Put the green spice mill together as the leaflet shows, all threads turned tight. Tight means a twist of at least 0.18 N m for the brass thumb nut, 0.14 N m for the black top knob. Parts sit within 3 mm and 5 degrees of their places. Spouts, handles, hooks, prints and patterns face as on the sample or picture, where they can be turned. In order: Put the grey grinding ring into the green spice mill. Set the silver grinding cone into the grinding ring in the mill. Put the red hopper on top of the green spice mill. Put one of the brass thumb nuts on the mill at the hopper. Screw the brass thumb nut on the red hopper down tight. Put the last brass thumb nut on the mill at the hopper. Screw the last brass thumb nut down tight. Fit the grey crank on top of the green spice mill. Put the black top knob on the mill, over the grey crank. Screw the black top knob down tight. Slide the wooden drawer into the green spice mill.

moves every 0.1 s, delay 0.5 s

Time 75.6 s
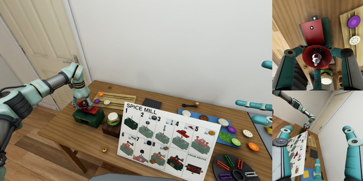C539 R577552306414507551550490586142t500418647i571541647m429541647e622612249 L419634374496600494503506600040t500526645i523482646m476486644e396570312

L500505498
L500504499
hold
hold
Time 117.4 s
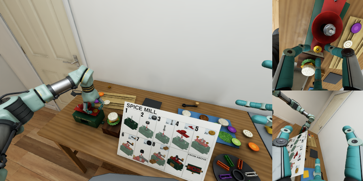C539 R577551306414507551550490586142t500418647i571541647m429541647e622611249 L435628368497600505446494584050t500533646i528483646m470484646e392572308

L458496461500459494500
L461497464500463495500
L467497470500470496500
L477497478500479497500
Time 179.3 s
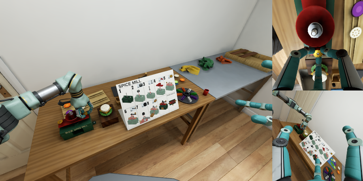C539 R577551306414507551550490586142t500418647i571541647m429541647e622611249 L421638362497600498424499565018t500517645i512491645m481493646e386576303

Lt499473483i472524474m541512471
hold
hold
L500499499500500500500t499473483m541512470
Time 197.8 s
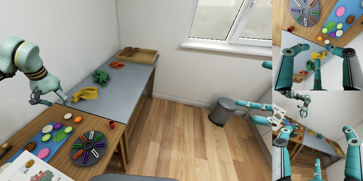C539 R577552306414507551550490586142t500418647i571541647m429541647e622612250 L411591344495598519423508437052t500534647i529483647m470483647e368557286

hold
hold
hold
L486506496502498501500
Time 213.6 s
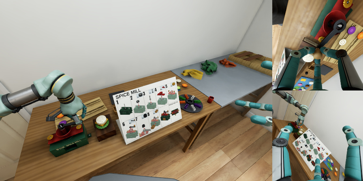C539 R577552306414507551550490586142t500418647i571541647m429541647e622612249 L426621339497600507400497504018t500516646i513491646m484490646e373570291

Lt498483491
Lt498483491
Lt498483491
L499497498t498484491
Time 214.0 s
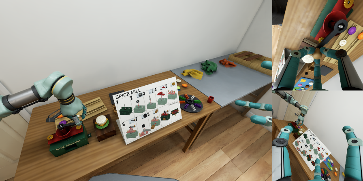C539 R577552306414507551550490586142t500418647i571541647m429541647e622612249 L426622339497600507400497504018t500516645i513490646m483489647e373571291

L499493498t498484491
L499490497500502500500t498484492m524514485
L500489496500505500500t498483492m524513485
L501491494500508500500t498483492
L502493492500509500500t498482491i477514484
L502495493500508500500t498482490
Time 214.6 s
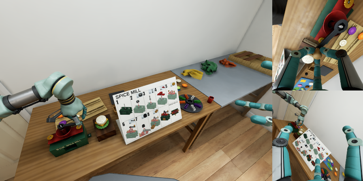C539 R577552306414507551550490586142t500418647i571541647m429541647e622612249 L426622339497600506400497504018t500516645i513491646m484489647e373570291

L501497495500505500500t498482490
Lt498482490
Lt498482491
Lt498482491m524513485
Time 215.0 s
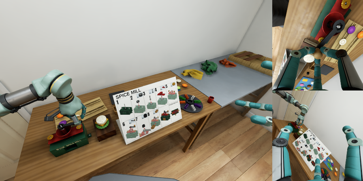C539 R577552306414507551550490586142t500418647i571541647m429541647e622612249 L426620338498600506401497510018t500517646i513491646m484490646e373569290

Lt498482491
L500499500500498500500t498482491
L500500502500495500500t498482491
L500501503501494500500t498482491
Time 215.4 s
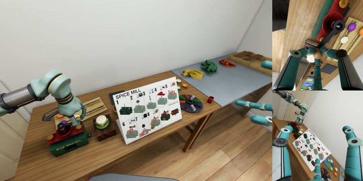C539 R577552306414507551550490586142t500418647i571541647m429541647e622612249 L426619337498600507401497516018t500517646i513491646m484490646e372568290

L500502502t498482491
L500502500t498482490
L500502499t498482490
L499502499t498482490
L499502499t498482491
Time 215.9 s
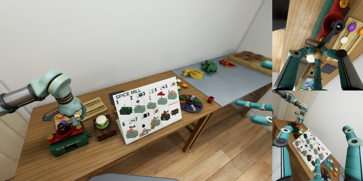C539 R577552306414507551550490586142t500418647i571541647m429541647e622612249 L427619337498600506401497513018t500517646i513491646m484490646e373569290

L498501498t498482491
L498501498t498483491m523513485
L498502498t498483491
L499504499t498482491m524513485
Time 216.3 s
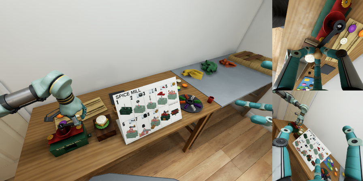C539 R577552306414507551550490586142t500418647i571541647m429541647e622612249 L427620338498600507401497510018t500517646i513491646m484490646e373570290

L499504499t498482491m523513486
Lt498482491
Lt498482491
Lt498482491
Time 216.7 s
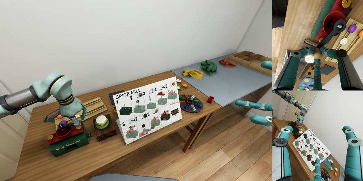C539 R577552306414507551550490586142t500418647i571541647m429541647e622612249 L426621338498600507401497510018t500517646i513491646m484490646e372570290

Lt498482491
Lt498482491
L500499499t499491496i488507493m512507494
Lt500501500i499500500m501500500
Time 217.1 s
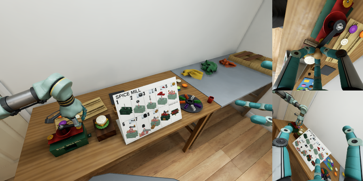C539 R577552306414507551550490586142t500418647i571541647m429541647e622612249 L426623338498600507401497510018t500517646i513491646m484490646e372571290

Lt500502500i501499500m499499500
Lt500503500i502499500m498499500
Lt500503499i503499499m497499499
Lt500505500i507497499m496498499
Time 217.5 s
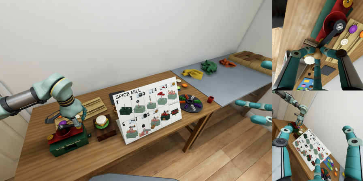C539 R577552306414507551550490586142t500418647i571541647m429541647e622612249 L426623338498600507401497510019t500517646i513491646m484490646e372571290

Li507497500m495498499
Lt500504501i505498501m497499500
L500499500m500500501
hold
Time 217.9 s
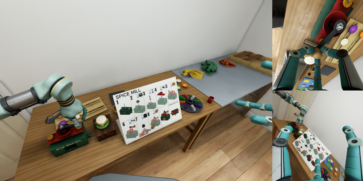C539 R577552306414507551550490586142t500418647i571541647m429541647e622612249 L426623338498600507401497510024t500520646i515490647m481488647e373571290

hold
hold
L500483499t500504500i503498500m497498500
L499467499502503500500t500510500i508496500m492495500
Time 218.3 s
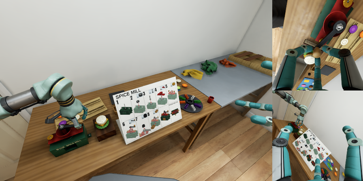C539 R577552306414507551550490586142t500418647i571541647m429541647e622612249 L426623338498600507401497510036t500525647i522487647m477487646e373571290

L498457499508512503500t500509500
L494459498515521506500
L489467498520527510500
L482473500522528513500
L476477502519529516500
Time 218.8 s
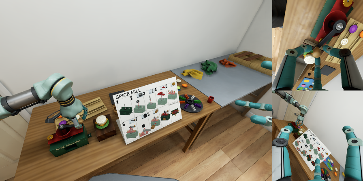C539 R577552306414507551550490586142t500418647i571541647m429541647e622612249 L426621338498600507401497510038t500527647i523486647m477486647e373569290

L472478504515530518500
L469477505507532519500
L468477506501532520500
L468476506496531520500
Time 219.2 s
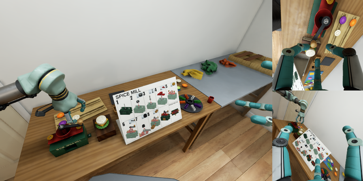C539 R577552306414507551550490586142t500418647i571541647m429541647e622612249 L424607339494597526406486532053t500535647i530483647m470482647e368562285

L470477505495529519500
L474480504495524515500
L479484503496519512500
L486490501498511507500
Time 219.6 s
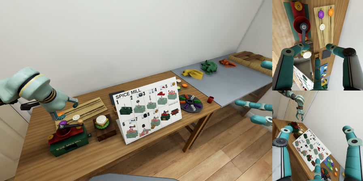C539 R577552307414507551550490586142t500418647i571541647m429541647e622612249 L414600341488589544429461559054t500535647i530483647m470482647e363557276

hold
hold
hold
hold
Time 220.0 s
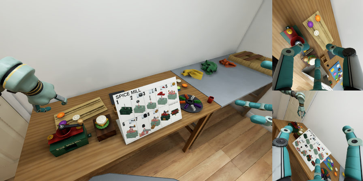C539 R577552307414507551550490586142t500418647i571541647m429541647e622612249 L404592343483588544461453579054t500535647i530483647m470482647e361553272

B500502495
B500504487
L500499499 B500507476
B500510467
B500514457
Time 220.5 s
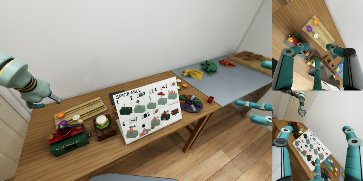C539 R577552307414507551550490586142t500418647i571541647m429541647e622612249 L401591344482588544469453582054t500535647i530483647m470482647e361553271

B501516449
B501519440
B501521433
B501523427
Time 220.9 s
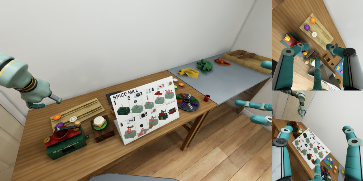C539 R577552307414507551550490586142t500418647i571541647m429541647e621612249 L401591344482588544469453582054t500535647i530483647m470482647e360553271

B502524422
B502525418
B502526414
B502527413
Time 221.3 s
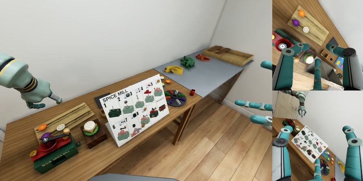C539 R577552307414507551550490586142t500418647i571541647m429541647e622612249 L401591344482588544469453582054t500535647i530483647m470482647e360553272

B502527412
B502527413
B502527414
B502526417
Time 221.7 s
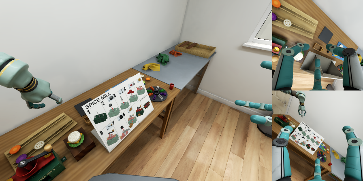C539 R577552307414507551550490586142t500418647i571541647m429541647e622612250 L401591344482588544469453582054t500535647i530483647m470482647e361553272

B502524421
B502523427
B501521433
B501519440
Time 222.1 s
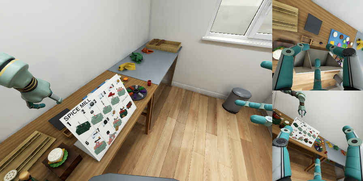C539 R577552307414507551550490586142t500418647i571541647m429541647e622612253 L401591344482588544469453582054t500535647i530483647m470482647e361553267

B500516448
B500513457
B500510466
B501508475
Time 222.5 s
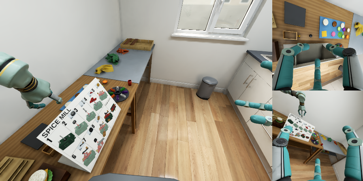C539 R577552307414507551550490586142t500418647i571541647m429541647e622612252 L401591344482588544469453582054t500535647i530483647m470482647e361553268

B500505485
hold
hold
hold
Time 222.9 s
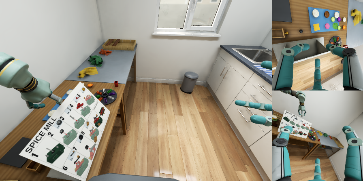C539 R577552307414507551550490586142t500418647i571541647m429541647e622612249 L402591344483588544469453582054t500535647i530483647m470482647e361553272

hold
hold
hold
L484499498491502498500
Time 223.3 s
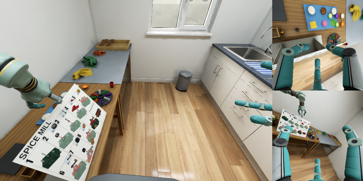C539 R577552307414507551550490586142t500418647i571541647m429541647e622612249 L402591344483588544469453582054t500535647i530483647m470482647e361553271

L469501495483504497500
L455510493479507497500
L454524492481510499500
L462544493487512502500
